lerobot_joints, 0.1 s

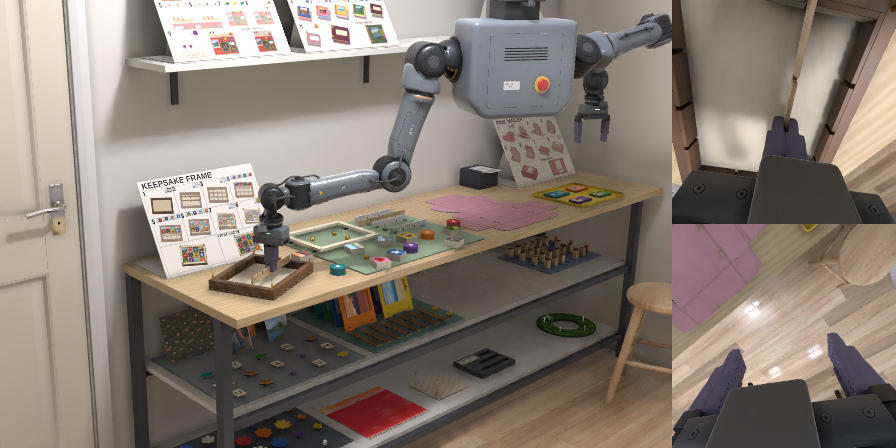R joints -36 106 16 102 -66 9 111, 388 -533 304, 0 0 -100, 0 -100 0, 94. L joints -1 12 90 76 -3 -87 -127, 34 706 49, -1 1 -100, -64 -77 0, 4. Torso joints 669. Base. Camera -2386 1229 908, 92 -27 -28, -28 -96 1
{"right_j1.pos": -36.0, "right_j2.pos": 106.4, "right_j3.pos": 15.5, "right_j4.pos": 101.7, "right_j5.pos": -66.2, "right_j6.pos": 8.6, "right_j7.pos": 110.9, "right_grip.pos": 100, "left_j1.pos": -1.0, "left_j2.pos": 11.5, "left_j3.pos": 90.1, "left_j4.pos": 75.8, "left_j5.pos": -3.0, "left_j6.pos": -86.7, "left_j7.pos": -126.8, "left_grip.pos": 4, "t1.pos": 669.1, "forward.pos": 0.0, "left.pos": 0.0, "turn_left.pos": 0.0}

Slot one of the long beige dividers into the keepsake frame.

{"right_j1.pos": -36.0, "right_j2.pos": 106.4, "right_j3.pos": 15.5, "right_j4.pos": 101.8, "right_j5.pos": -66.2, "right_j6.pos": 8.6, "right_j7.pos": 110.9, "right_grip.pos": 100, "left_j1.pos": -0.5, "left_j2.pos": 12.2, "left_j3.pos": 91.2, "left_j4.pos": 74.2, "left_j5.pos": -3.6, "left_j6.pos": -86.5, "left_j7.pos": -127.3, "left_grip.pos": 0, "t1.pos": 669.0, "forward.pos": 0.0, "left.pos": 0.0, "turn_left.pos": 0.0}
